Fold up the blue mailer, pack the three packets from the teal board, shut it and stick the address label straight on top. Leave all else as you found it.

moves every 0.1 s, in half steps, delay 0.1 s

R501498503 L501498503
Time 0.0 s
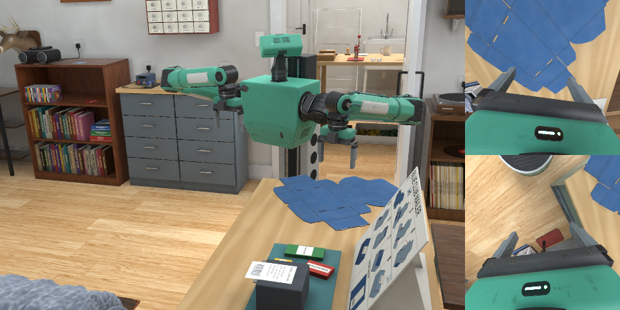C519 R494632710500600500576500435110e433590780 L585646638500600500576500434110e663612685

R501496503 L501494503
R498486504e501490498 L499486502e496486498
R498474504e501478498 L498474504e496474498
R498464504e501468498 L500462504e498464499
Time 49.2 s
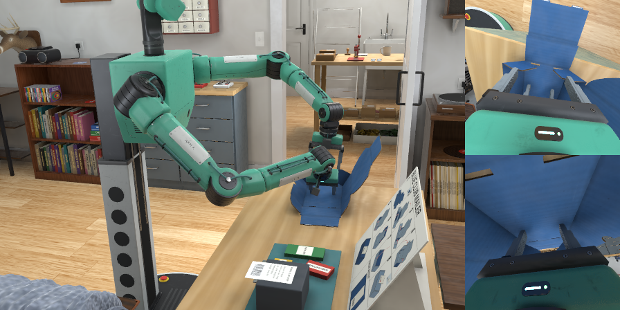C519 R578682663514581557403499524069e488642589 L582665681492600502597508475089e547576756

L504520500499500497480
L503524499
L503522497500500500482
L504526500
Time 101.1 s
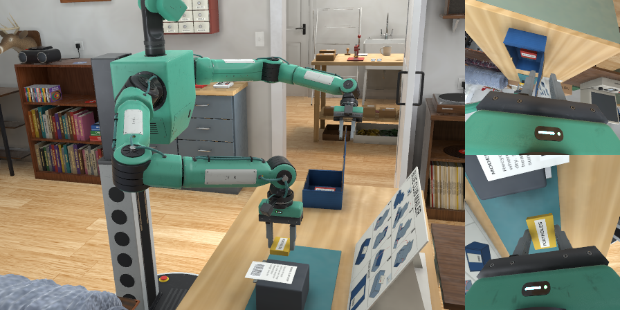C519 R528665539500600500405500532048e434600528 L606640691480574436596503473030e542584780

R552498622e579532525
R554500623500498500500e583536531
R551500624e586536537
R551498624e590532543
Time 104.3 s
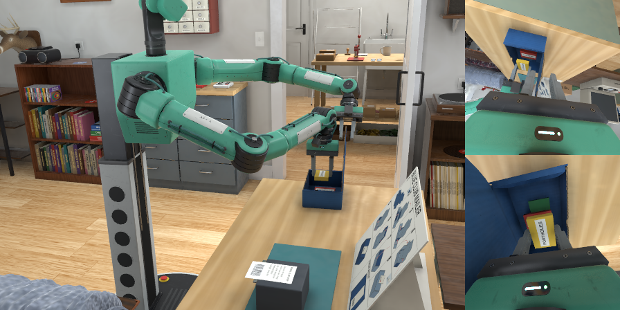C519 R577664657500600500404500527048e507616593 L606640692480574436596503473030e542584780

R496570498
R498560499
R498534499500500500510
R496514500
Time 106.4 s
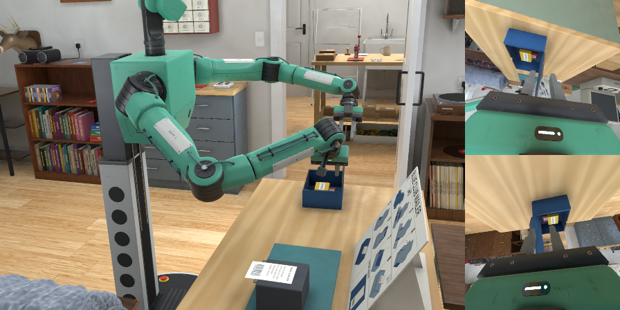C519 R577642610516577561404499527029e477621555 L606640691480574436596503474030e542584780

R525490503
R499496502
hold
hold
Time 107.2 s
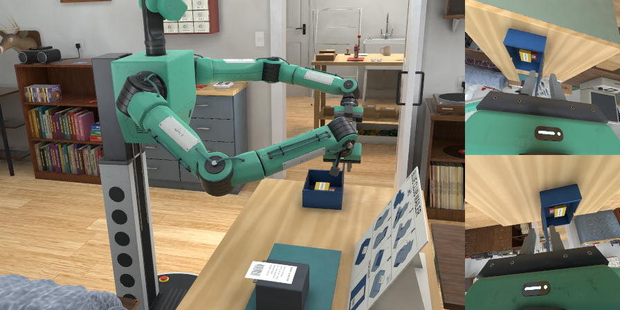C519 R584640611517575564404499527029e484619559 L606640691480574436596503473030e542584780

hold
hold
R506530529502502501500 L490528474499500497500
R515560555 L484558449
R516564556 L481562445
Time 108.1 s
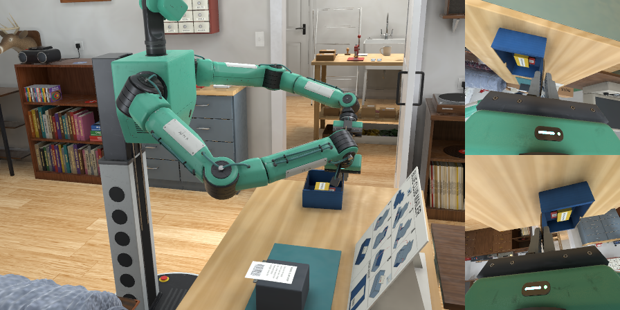C519 R587652622517574565404498528002e486625566 L603652681481574436596502473002e543590775

R490500507498526499500 L490498498500476500500
R487500509498544499500 L484498497502458501500
R483500512498556499500 L481498498502444501500
R483502514498556499500 L477498496501442498500e488454541
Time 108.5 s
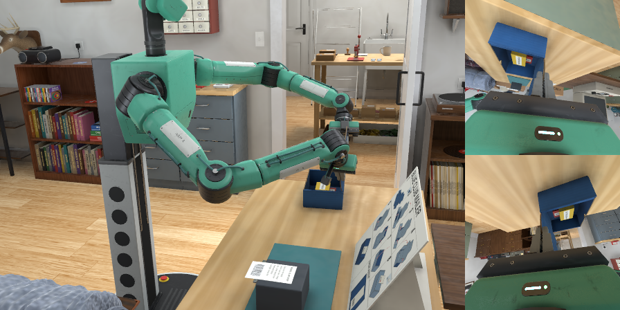C519 R585652622532574558413498550002e478628561 L602652681497575433600501496002e540586785

R484502515497552497500 L478500495500446496500e495434520
R484502515497548497500e488506497 L480500495500450496500e503416493
R487502514499540497500e487520505 L483500494499460497500e508412473
R491502511499530497500 L487498494501470498500e510422458
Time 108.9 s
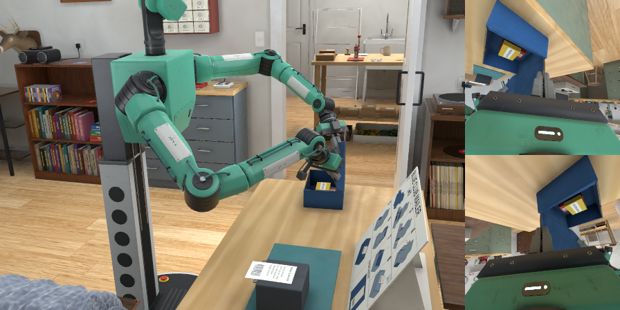C519 R582652625554573541438501579002e471632558 L598652681525573437594498535002e540569786

R493502510499524497500 L489498495501478498500e508438458
R495502511499522497500 L489500495500478500500e505468474
R493502510501522498500 L485500493500478500500e503514499
R493502510498522499500 L485502495498478499500e499552522
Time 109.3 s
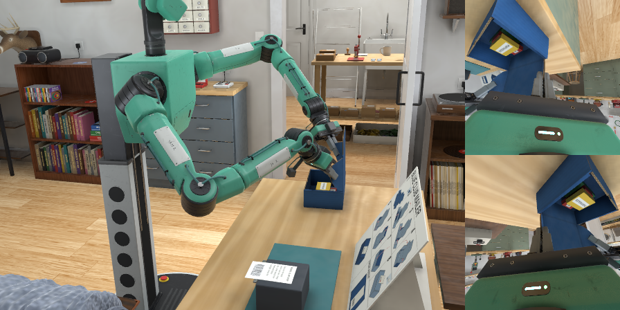C519 R581652626562572532452502588002e470635560 L597652680535572441587497549002e540561781

R493502510498522499500 L486502498498478499500e499554517
R493504515500536496500 L484502491497462497500
R491506520501558492500 L480504486496442494500
R492506523502568490500 L479504484492432494500
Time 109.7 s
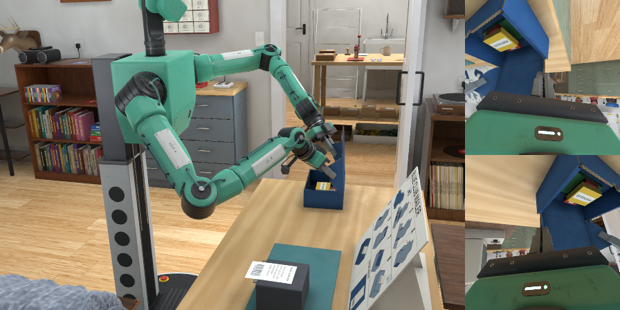C519 R580653628570570514478503597002e471643568 L594653679553570452570496571002e539579787

R495508522504566491500 L483504484490434493500
R496508518503558488500 L486504483489442491500
R495510515503548484500 L486504487488452488500
R489514510497532477500e489526539 L484510493488470479500
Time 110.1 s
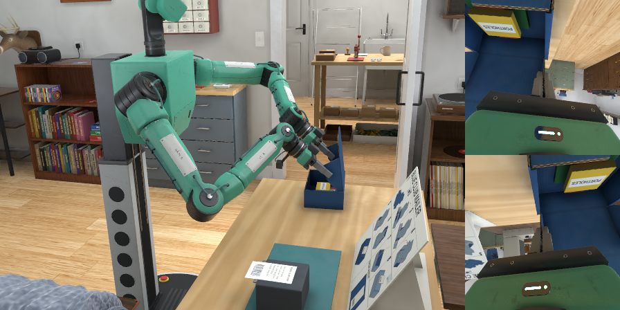C519 R579653632575564484520501598002e473651581 L591653676572564474535499594002e542590779

R483518508493516468500e466524511 L481514498488486468500
R478524505487504461500e451526493 L479520503488496459500
R479526503483500455500e446526489 L480522506488500453500e486558496
R481528502482498457500e448522489 L481524507488504453500e485556495
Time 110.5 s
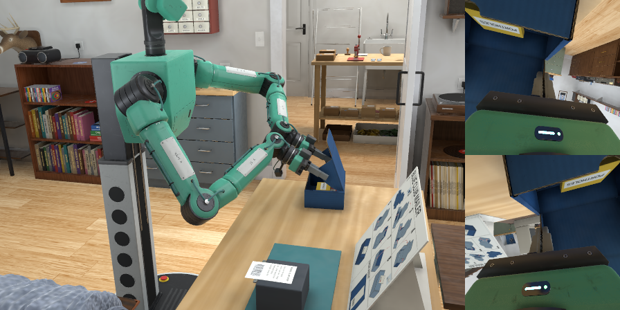C519 R576657635587540471533496594002e463658584 L587657676589540480521502598002e540605774

R484526501482496461500e459516494 L484522506491504456500e484552491
R488518501486498474500e475510497 L488516503494502471500e489538491
L491506500496502485500e494518493
R498502499 L496500500499500497500
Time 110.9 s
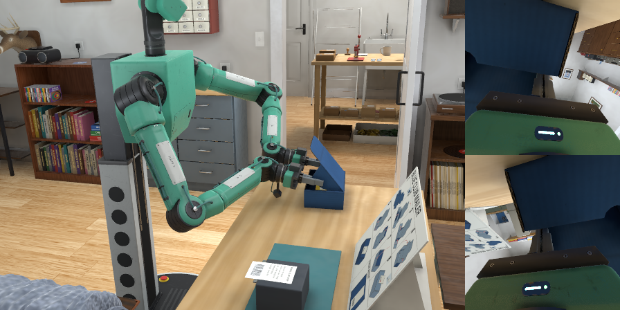C519 R574661635595515471530497595002e457660583 L585661677596515476524502597002e538612773

hold
L496500500500500500522
hold
hold
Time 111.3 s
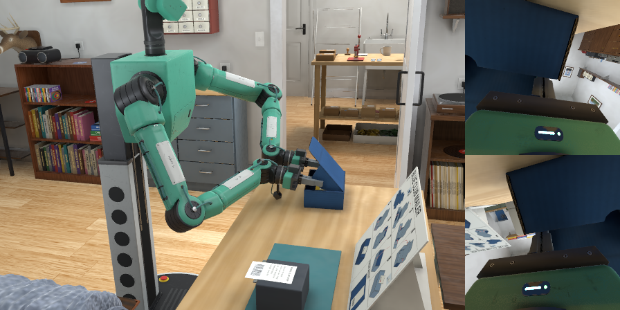C519 R573661635595514471530497595002e457660583 L585661677596514476524502597013e537612773

hold
hold
L489496504
L473496507
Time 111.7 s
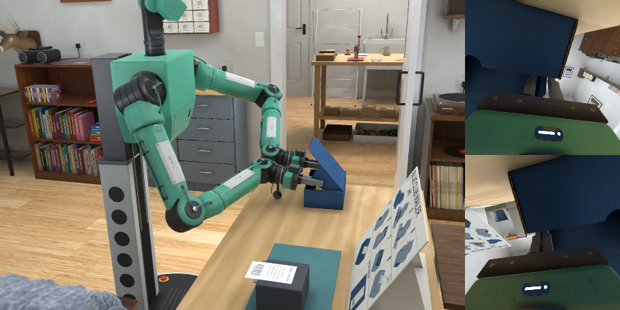C519 R573661635595514470530497595002e457660583 L585661677596514476524502597024e537612773

L456496511
L444496516500500500532e494506513
L465480533518516508500e501454551
L502458554543540522500e503376600
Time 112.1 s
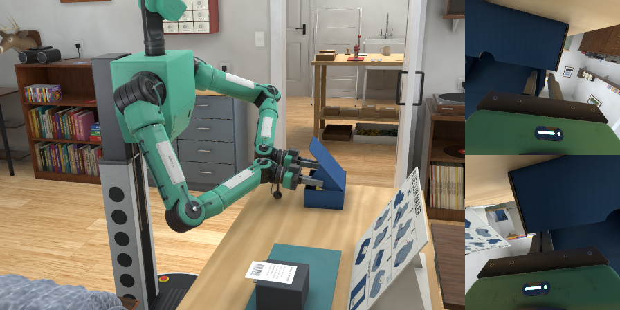C519 R573661635595514471530497595002e457660583 L575661679595516475526501597037e536610779

L523442561557552530500
L523438555561556534500e474342609
L518442528557554535500e474374572
Re505498502 L514442502548548530500e490386522
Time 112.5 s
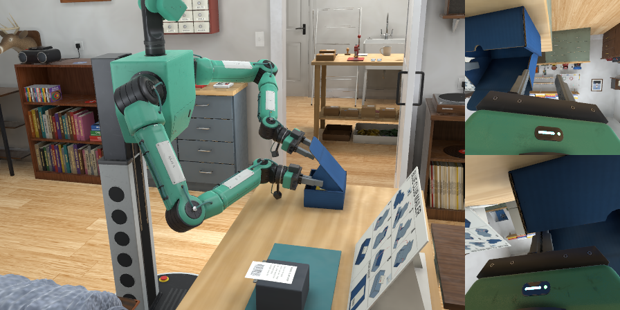C519 R573661635594514470530498595002e457660583 L579650691575549456561475575056e533580800

R498502499500500500500 L511444485543544526500e507366475
L509450480540540523500e512350440
L508456482535534520500
R499500497 L509460484533530519500e502380422
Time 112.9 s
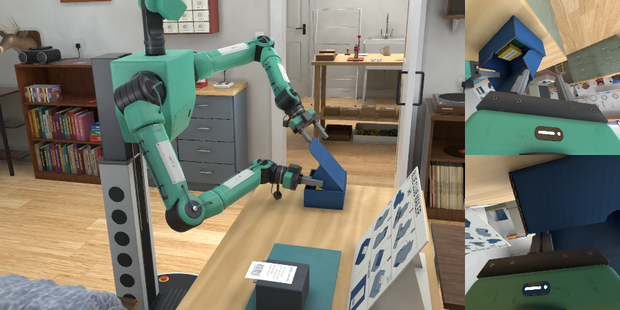C519 R573661635595513470530498595002e457661583 L581640689549575455585470543056e534551791

L508458482536530518500e506430434
L504458471539534520500e518482442
L498460462542538524500e528520443
L487468441543540526500e534518410
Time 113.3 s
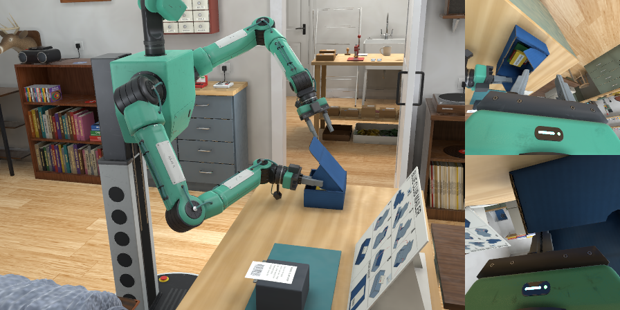C519 R573661635595514471530498595002e457660583 L584632685532588466594473519056e535542782

L471484410541540525500e535508364
L460494385538538522500e529506335
L454502378535534520500e518516326
L463502406526526514500
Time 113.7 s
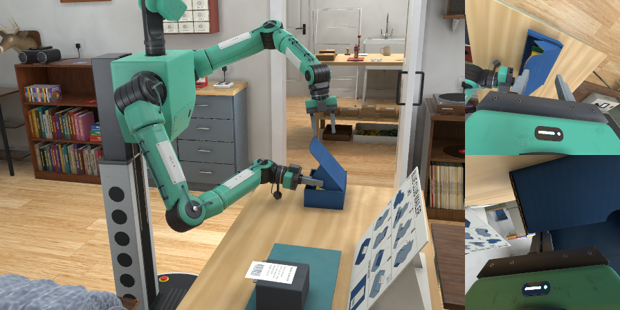C519 R574661635595513471530498595002e457660583 L578628665505599491598493482056e543545747

L479500453
L496498494502502501500
hold
hold
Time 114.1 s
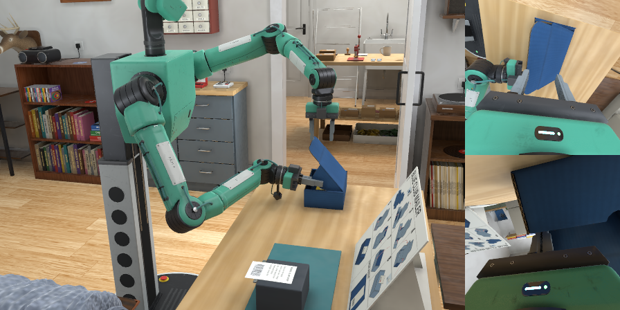C519 R573661635595513471530498595002e457660583 L575629655500600500596500473056e543546739

L510524502500502500500
L518546504500506500500
L506548507
L487534509
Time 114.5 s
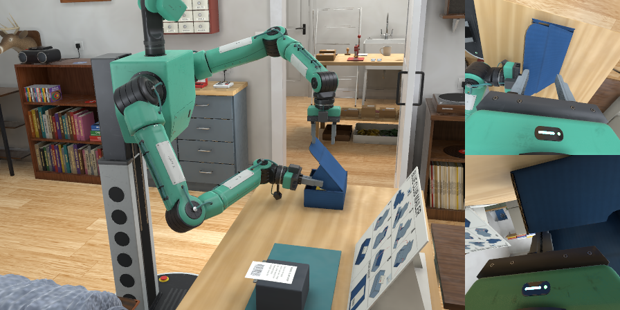C519 R573661635595513470530498595002e457660583 L577634656500600500596500471056e544550738

L476536509501500498500e503510499
L478542510e503512499
L483546508e504520495
L491546505e505526494
